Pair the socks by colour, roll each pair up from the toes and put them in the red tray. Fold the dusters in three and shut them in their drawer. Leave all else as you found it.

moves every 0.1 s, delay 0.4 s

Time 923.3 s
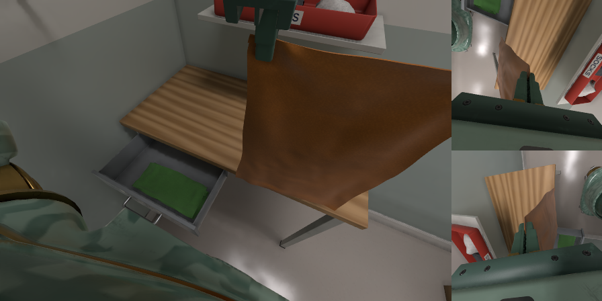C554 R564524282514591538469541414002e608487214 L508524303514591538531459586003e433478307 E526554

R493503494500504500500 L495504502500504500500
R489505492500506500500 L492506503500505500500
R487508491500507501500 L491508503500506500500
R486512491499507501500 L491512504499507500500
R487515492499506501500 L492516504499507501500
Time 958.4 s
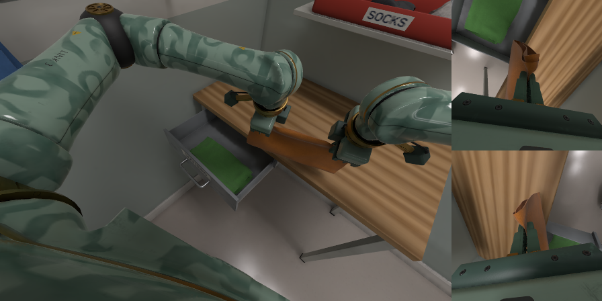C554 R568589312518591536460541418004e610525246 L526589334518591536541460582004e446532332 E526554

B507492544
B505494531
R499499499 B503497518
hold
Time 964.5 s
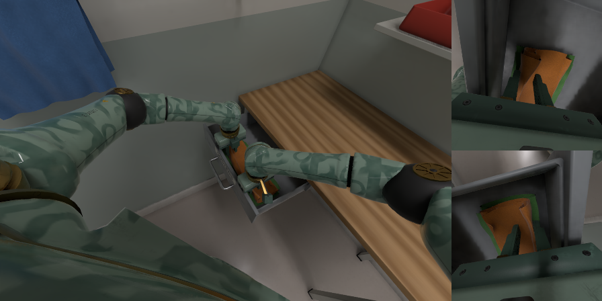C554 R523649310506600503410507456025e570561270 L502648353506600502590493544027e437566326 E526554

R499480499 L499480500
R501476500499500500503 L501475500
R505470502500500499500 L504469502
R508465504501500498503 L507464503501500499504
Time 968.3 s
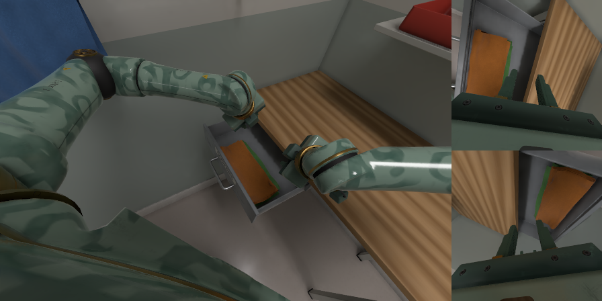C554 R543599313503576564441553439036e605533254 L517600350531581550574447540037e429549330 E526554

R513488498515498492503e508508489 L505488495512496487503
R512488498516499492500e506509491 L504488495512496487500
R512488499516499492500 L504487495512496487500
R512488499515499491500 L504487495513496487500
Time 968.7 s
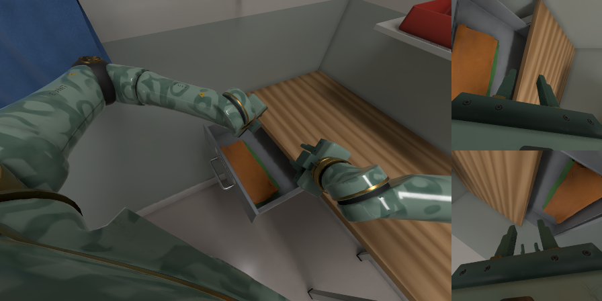C554 R549594313501561579453570447040e612537246 L520595348538566565563430534041e429552330 E526554

R512489498515499491503 L503488495513496487503e503514496
R511488498515499491500 L502488495512497487500
R511488498515499492500 L502488495512497487500
R511488498516499492500 L501489495512496487500
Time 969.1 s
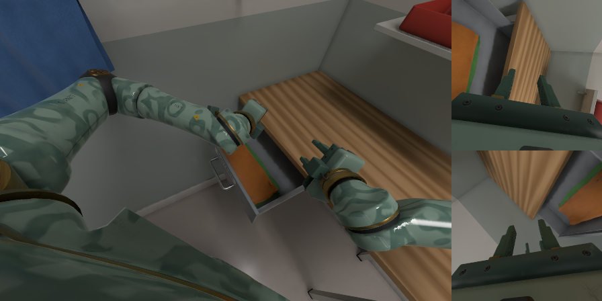C554 R554589312507542591464586463043e614541241 L522590346545545577546414524044e430559328 E526554

R510489498516499491503e503507494 L500489495512496487503
R510490498515500491500e501506496 L500489494513496487500
R509489498515501491500e501508496 L500489495513497487500
R508490497515502492500e499512498 L499490495512498487500
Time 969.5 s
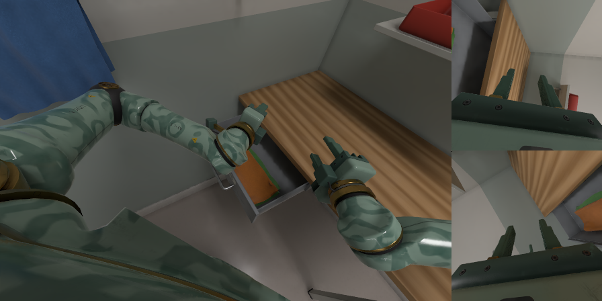C554 R559584311509520598476596483046e616545237 L522585344547522585528404510047e431565326 E526554

R507491497515504492503 L498491495512499488503
R506491498514507492500 L497491495512500488500
R506492498513510492500 L497491496511501489500
R505493498513511493500 L497493495511502490500e500501499
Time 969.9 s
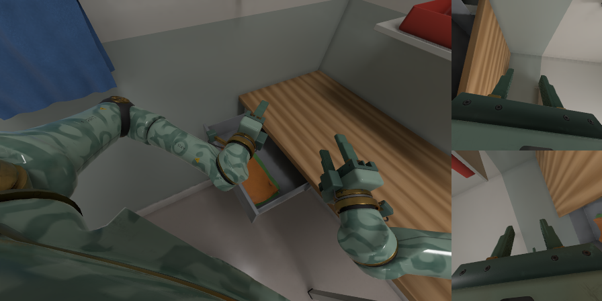C554 R563580310512497599489599504049e617548235 L522580341545498589508401493050e433571323 E526554

R505493497513511493500 L497494496511502490500e501500499
R504494497513511494500 L496494497511503491500
R504495497512512494503 L496495497510503492503
R502497498510514496500 L496496498509503494500
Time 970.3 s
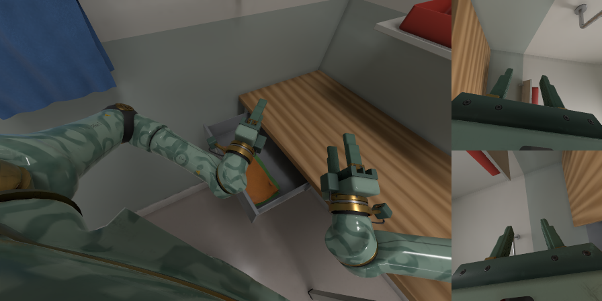C554 R566577309522477595503597523052e614557236 L521577339544476586492403477053e433574322 E526554

R502497498509514497500 L497497498507504495500
R501498498507512499500 L497497498506504497500
R500498498504510500500 L498498499504503499500
R500499499502506500500e493508504
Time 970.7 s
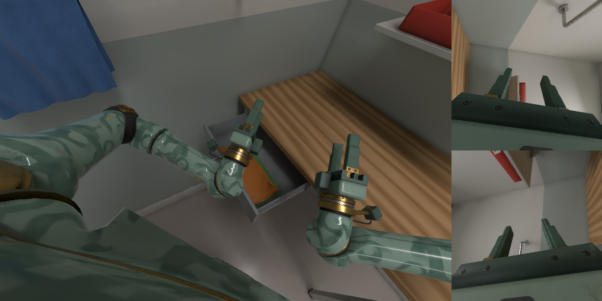C554 R568575309535459584517591537055e608568237 L520575338544459580479409464056e433575321 E526554

hold
hold
hold
hold
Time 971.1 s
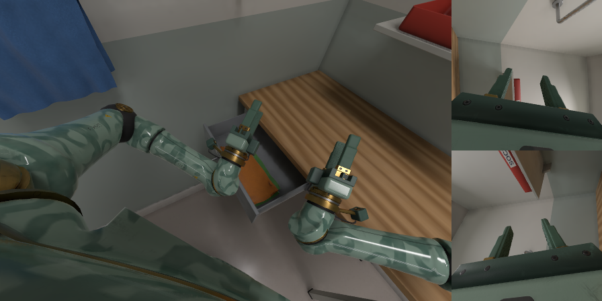C554 R568574308546453575524588540055e603575238 L519574338546453575475412460056e431574322 E526554

hold
hold
L501500499
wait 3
B500500503
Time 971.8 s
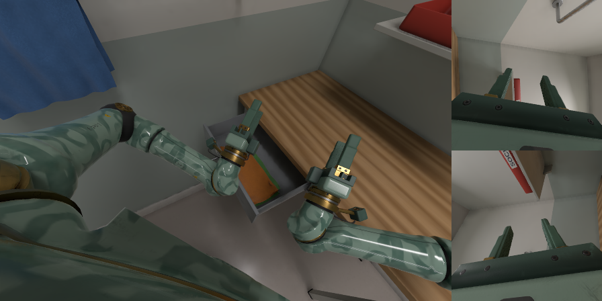C554 R568574308546453575524588540055e603575239 L519574338546453575475412460056e431574322 E526554

B500501509
B500502518
B499503528
B499504538
B499505546
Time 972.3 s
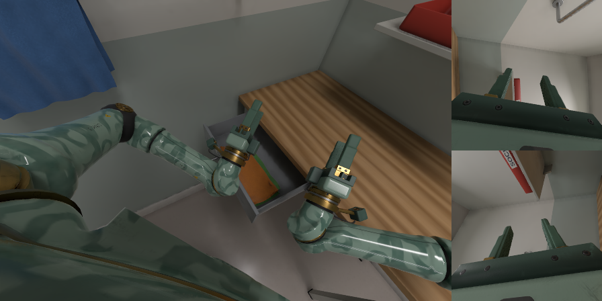C554 R568574308546453575524588540055e603575239 L519574338546453575475412460056e431574321 E526554

B499505554
B498506562
B498507569
B498508574
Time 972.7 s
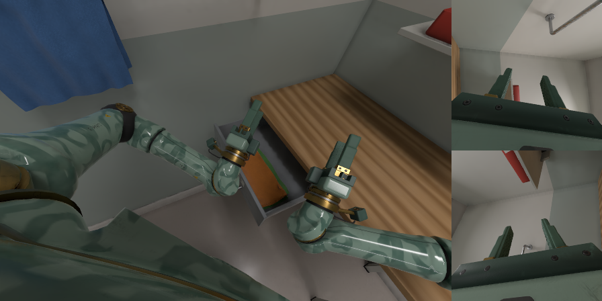C554 R568574308546453575524588540055e602575241 L519574338546453575475412460056e429574321 E526554

B498508578
B497508581
B497508584
B498508584
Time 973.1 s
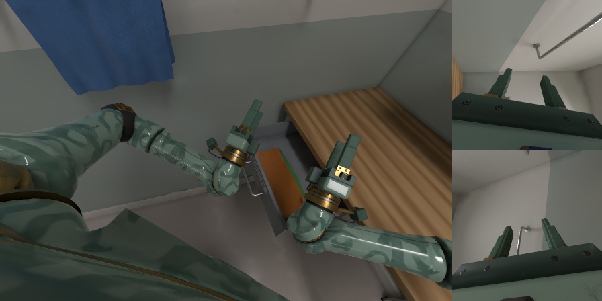C554 R568574308546453575524588540055e602575242 L519574338546453575475412460056e428574320 E526554

B498509583
B498509582
B498508578
B498507574
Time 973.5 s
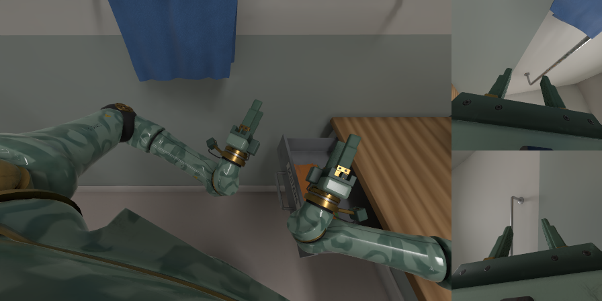C554 R568574308546453575524588540055e602575242 L519574338546453575475412460056e428574320 E526554

B498507569
B498507563
B498506556
B499505547
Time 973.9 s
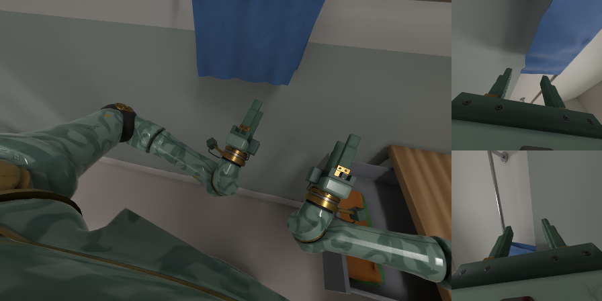C554 R568574308546453575524588540055e602575242 L519574338546453575475412460056e428574320 E526554

B499504538
B499503530
B499502520
B500501510
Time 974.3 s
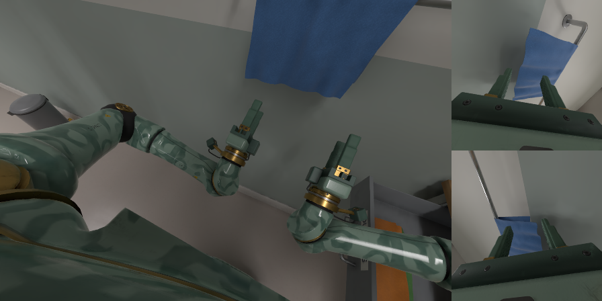C554 R568574308546453575524588540055e603575240 L519574338546453575475412460056e430574321 E526554

hold
hold
hold
hold
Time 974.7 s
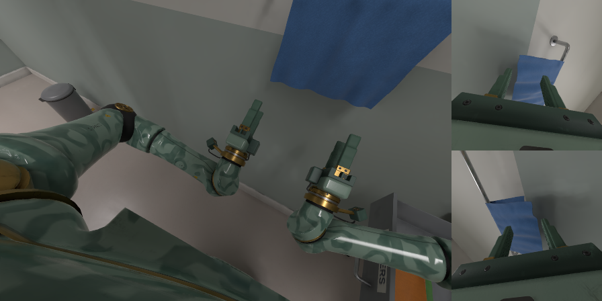C554 R568574308546453575524588540055e603575239 L519574338546453575475412460056e432574322 E526554

R503495501502500499500 L503496502502500499500
R508490503504500498500 L507491504504500498500
R512486506506500497500 L512487507506500497500
R514484508507500495503 L514486510507500496503
